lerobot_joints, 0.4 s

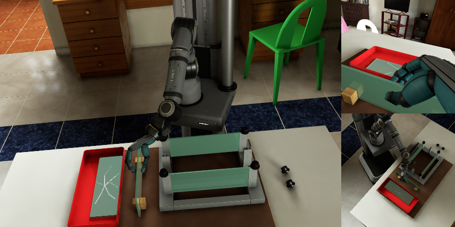R joints -30 23 -21 105 -69 31 152, 606 18 83, 60 15 -78, 33 -94 7, 16, tips 12 25 105, 20 54 106, 5 54 105. Torso joints 401. Base. Camera 1309 467 937, -72 -32 -61, -34 94 -9
{"j1.pos": -30.0, "j2.pos": 23.0, "j3.pos": -20.7, "j4.pos": 104.7, "j5.pos": -69.0, "j6.pos": 30.7, "j7.pos": 151.7, "grip.pos": 20, "thumb_x.pos": 12.4, "thumb_y.pos": 24.9, "thumb_z.pos": 104.8, "index_x.pos": 19.7, "index_y.pos": 54.1, "index_z.pos": 105.8, "middle_x.pos": 5.4, "middle_y.pos": 53.7, "middle_z.pos": 105.1, "t1.pos": 401.4, "forward.pos": 0.0, "left.pos": 0.0, "turn_left.pos": 0.0}

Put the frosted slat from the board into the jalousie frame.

{"j1.pos": -30.1, "j2.pos": 23.0, "j3.pos": -20.7, "j4.pos": 104.8, "j5.pos": -69.2, "j6.pos": 30.7, "j7.pos": 151.8, "grip.pos": 6, "thumb_x.pos": 12.4, "thumb_y.pos": 30.9, "thumb_z.pos": 104.7, "index_x.pos": 19.8, "index_y.pos": 47.1, "index_z.pos": 105.8, "middle_x.pos": 5.4, "middle_y.pos": 48.7, "middle_z.pos": 105.1, "t1.pos": 401.4, "forward.pos": 0.1, "left.pos": 0.0, "turn_left.pos": 0.0}
